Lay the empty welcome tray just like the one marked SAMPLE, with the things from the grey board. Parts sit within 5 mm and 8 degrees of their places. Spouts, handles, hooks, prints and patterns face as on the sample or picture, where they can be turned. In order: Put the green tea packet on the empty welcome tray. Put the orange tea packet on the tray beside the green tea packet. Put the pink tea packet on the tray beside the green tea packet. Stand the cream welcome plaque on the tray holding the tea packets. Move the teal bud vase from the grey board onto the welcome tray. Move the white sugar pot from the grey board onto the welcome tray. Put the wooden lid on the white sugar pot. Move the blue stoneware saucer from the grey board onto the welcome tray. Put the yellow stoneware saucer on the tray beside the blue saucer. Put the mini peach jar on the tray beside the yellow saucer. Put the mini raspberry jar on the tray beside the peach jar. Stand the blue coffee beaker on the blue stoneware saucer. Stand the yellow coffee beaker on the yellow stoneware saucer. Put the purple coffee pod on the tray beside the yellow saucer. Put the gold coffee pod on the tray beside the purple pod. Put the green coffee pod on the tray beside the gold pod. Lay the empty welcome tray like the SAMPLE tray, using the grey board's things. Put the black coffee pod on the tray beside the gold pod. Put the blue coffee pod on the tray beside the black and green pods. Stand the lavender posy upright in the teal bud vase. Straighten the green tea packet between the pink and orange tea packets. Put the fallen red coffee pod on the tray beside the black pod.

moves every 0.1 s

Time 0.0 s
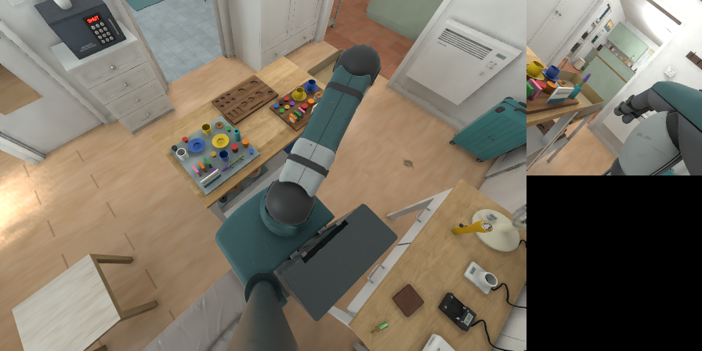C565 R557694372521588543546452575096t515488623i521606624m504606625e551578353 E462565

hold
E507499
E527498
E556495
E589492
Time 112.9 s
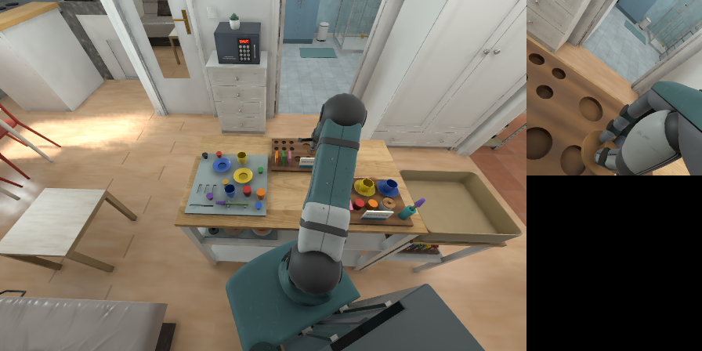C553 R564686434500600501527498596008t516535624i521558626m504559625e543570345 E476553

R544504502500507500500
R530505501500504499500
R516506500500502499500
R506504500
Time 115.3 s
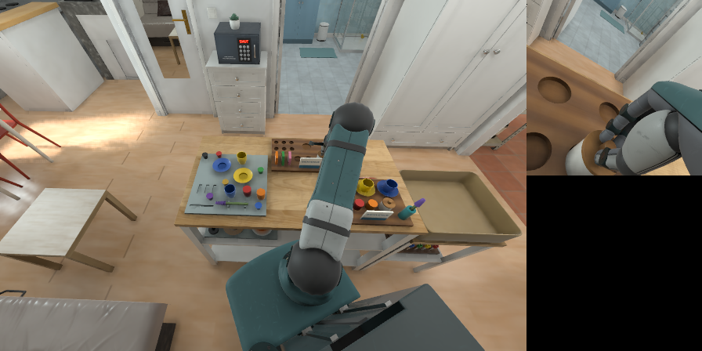C553 R578692435498600508540493591009t515535625i522558626m504560625e550576347 E476553

Rt500496500i500504500m500504500
Rt500494500i499507500m500506500
Rt500494499i500506499
Rt500495499i500503499m500501500
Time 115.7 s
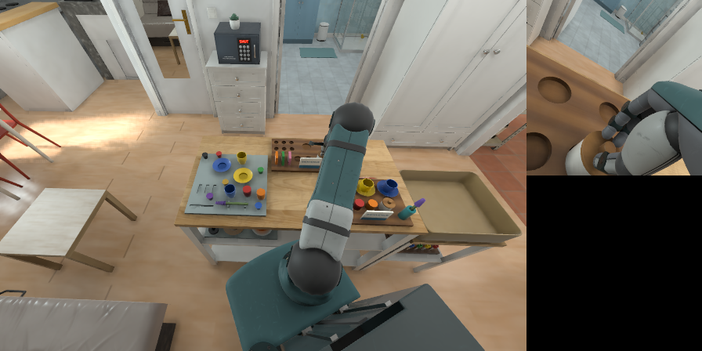C553 R578692435498600508540494592020t515530624i521564625m504565625e550576347 E476553

Rt501496500
R500496500i500499500
R500487500
R494479500500499500500t500501500
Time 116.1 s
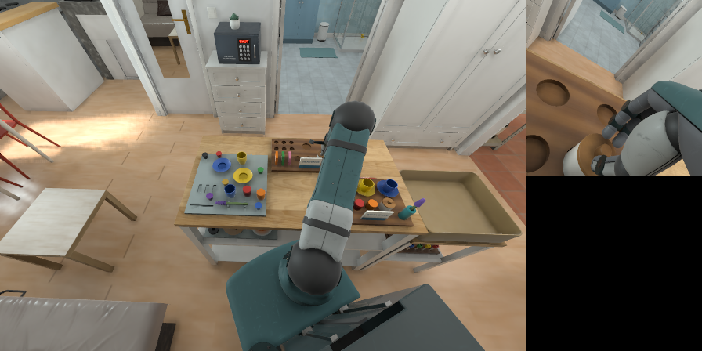C553 R578689435498600508540493592022t515527624i521564625m504564625e550575346 E476553

R484476499500497500500t500502500
R468481497499494499500t500489500i500513500m500513500
R453491495499491499500t500476500i500525500m500519500
R444500494499489498500t500466500i500535500m500535500
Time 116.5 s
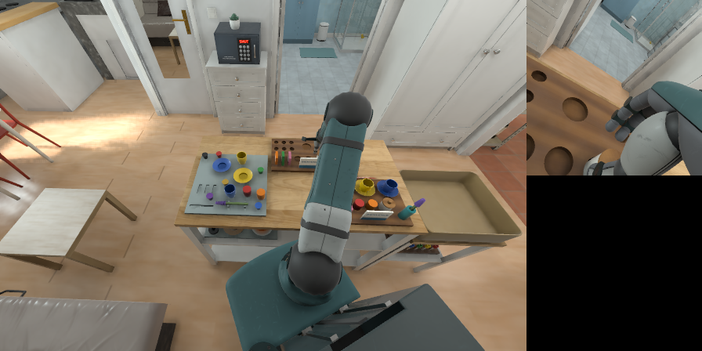C553 R563683433499600507531494595051t515513625i522581626m504578625e544568343 E476553

R440503494499488498500t500472499i499528499m500530500
R440503495498487498500t500480498m500522500
R439503495498487499500i500508498
R439503495499487499500i500504499
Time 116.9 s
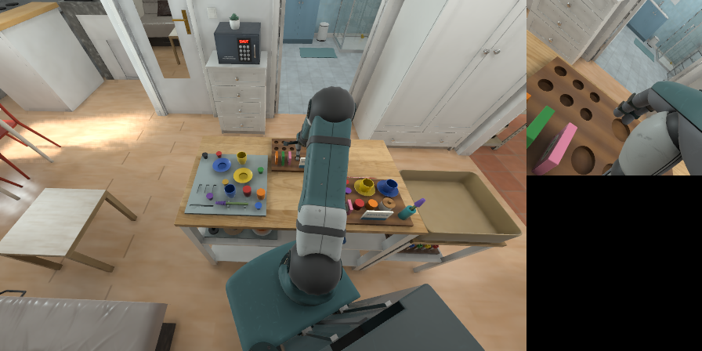C553 R543684431500600505515495599096t515489623i521603625m504605626e534565344 E476553

R438503494499487499500
R439503494499487499500
R438503494499487499500
R439503494500487499500
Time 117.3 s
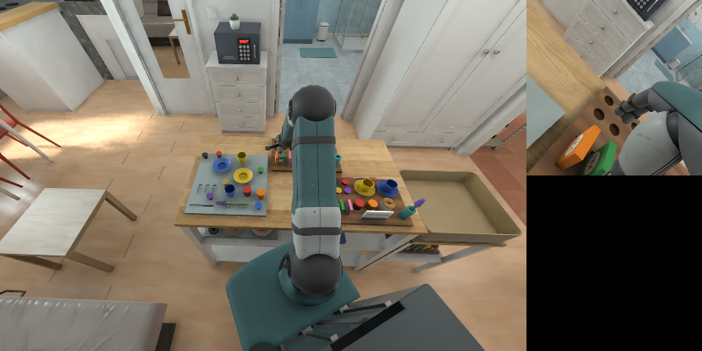C553 R516685428502600504494496600096t515488623i521606624m504606626e523564344 E476553

R439503494500486498500
R438503494499486498500
R438503494499487499500
R438503493500487499500
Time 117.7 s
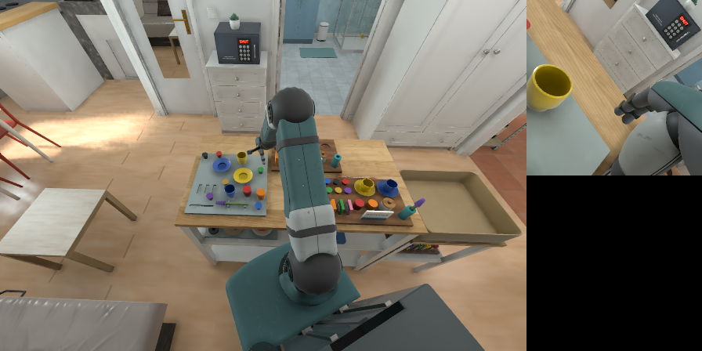C553 R491687426504600504475497597096t515488623i521606624m504606626e512565343 E476553

R439503493500487499500
R439503493500487498500
R439503493500487498500
R439503493500487499500
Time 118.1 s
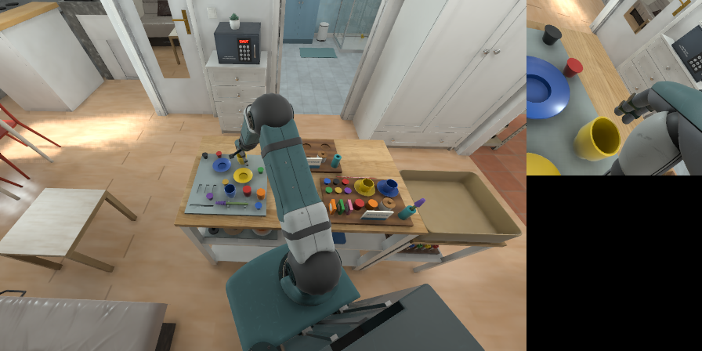C553 R467688424506600505457498590096t515488623i521606624m504606626e501568343 E476553

R439503493500488499500
R441504494500488499500
R446508494500489499500
R459513495500492499500
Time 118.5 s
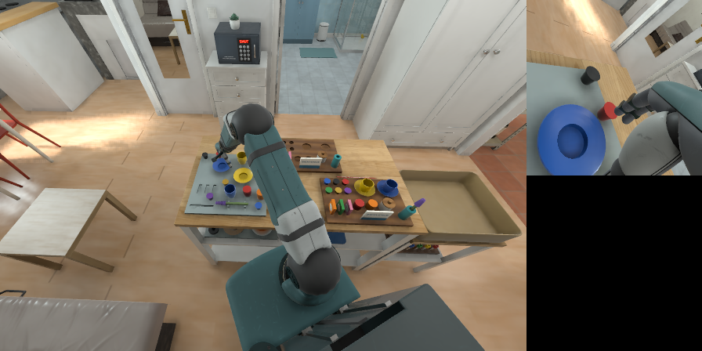C553 R445690422507600506444499583096t515488623i521606624m504606626e491574342 E476553

R476518496
R490515498501498500500
R497508499
hold
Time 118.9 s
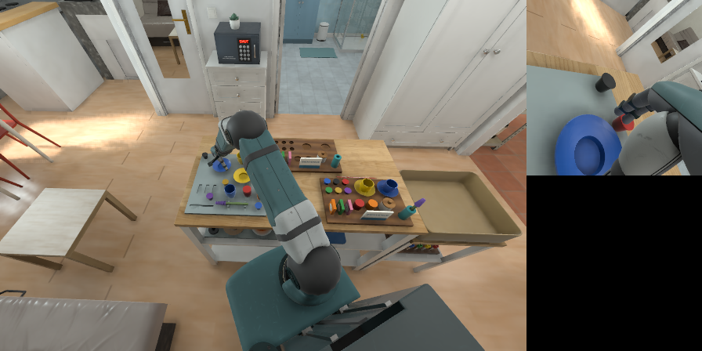C553 R441695421507600506441499581096t515488623i521606624m504606626e487579343 E476553

hold
R500507499
R500513499
R500516499
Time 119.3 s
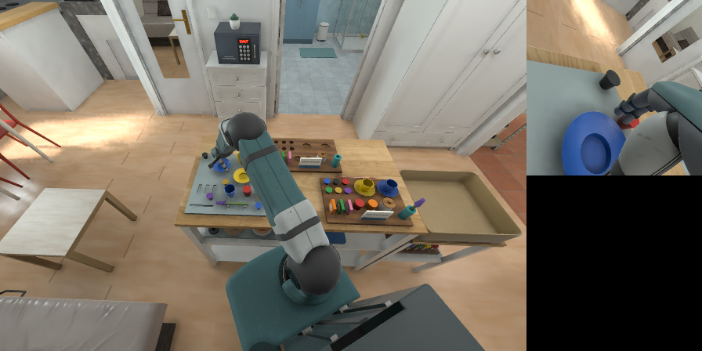C553 R441699421507600506441499581096t515488623i521606624m504606626e486581344 E476553

R500514500
R501509499
R501504500
R500500500
Rt500505501i500492501m501496499
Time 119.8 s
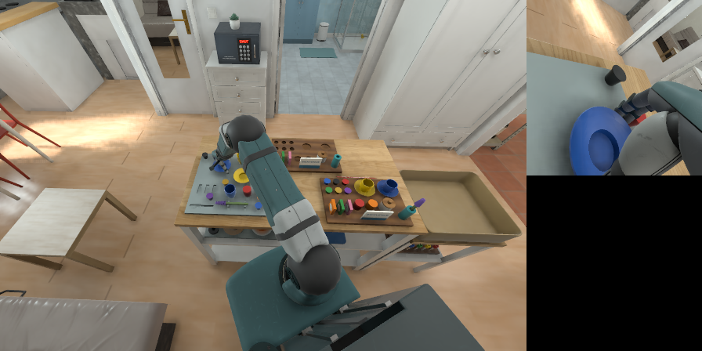C553 R441702421507600506441499581096t515488623i521606624m504606626e486584345 E476553

Ri500490501
Rt500508501m500496500
Rt500503501i500499501m500495500
Rm500494500
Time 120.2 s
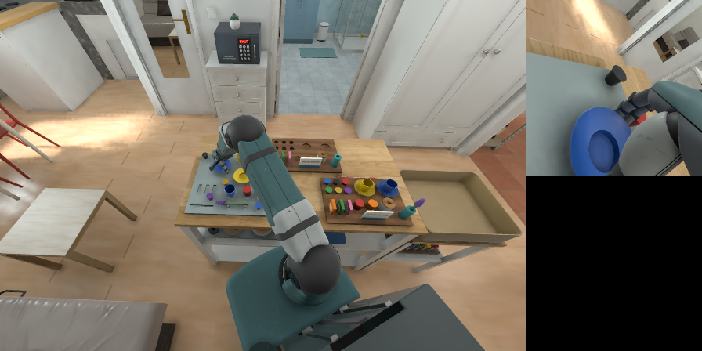C553 R441702421507600506441499581095t515491623i521600624m504601625e486583345 E476553

Rt500505501i500495501m500501500
Rt500510502i500492501m500501500
Rt500514502i500490501m500499500
Rm500497500
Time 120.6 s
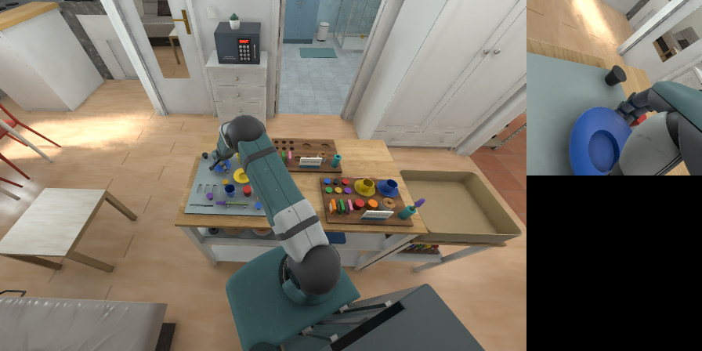C553 R441702421507600506441499581094t515492624i521600625m504601625e486583345 E476553

Rt500512502
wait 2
R500492500
R501481500
R505466501500501500500
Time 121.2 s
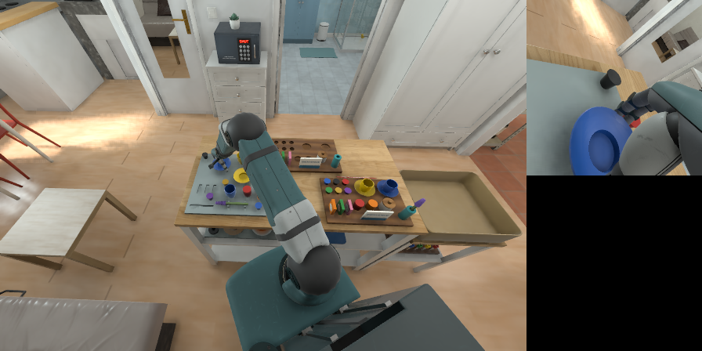C553 R441697420507600506441499581093t515492624i521599625m504600625e486581344 E476553

R512458503500502500500
R526459507500505500500
R540467511499507500500
R551482514499509500500
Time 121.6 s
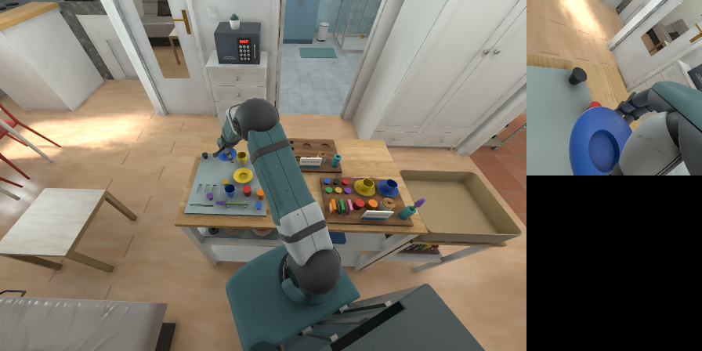C553 R453682424507600506448499585093t515492624i522599625m504600625e493570340 E476553

R556494516500510500500
R559501516500510500500
R560502516500510499500
R560502516499510499500
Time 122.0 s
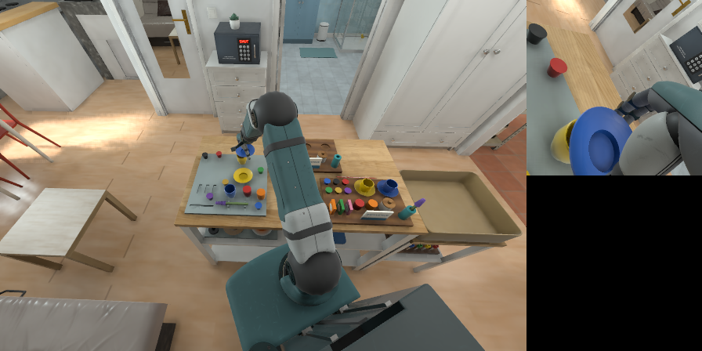C553 R476682430508600504460499592093t515492624i522599625m504600625e503567343 E476553

R559502516500511500500
R559503516500511500500
R560503516500510500500t502512502i499491501
R560502516500510499500
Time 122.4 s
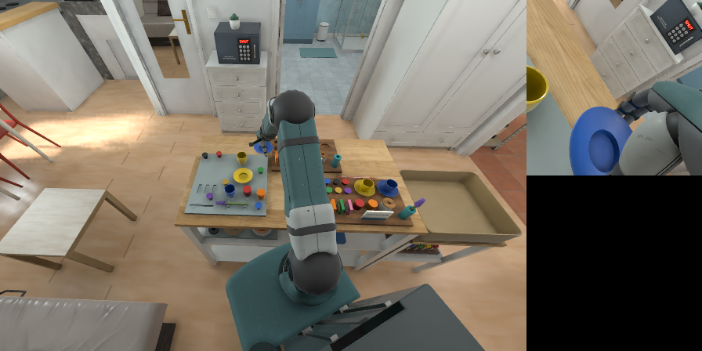C553 R500683436509600503475500597093t516492624i521599624m504600625e513568346 E476553

R559502516500510499500
R559502516500510500500
R559503515500510500500
R560503515500510500500
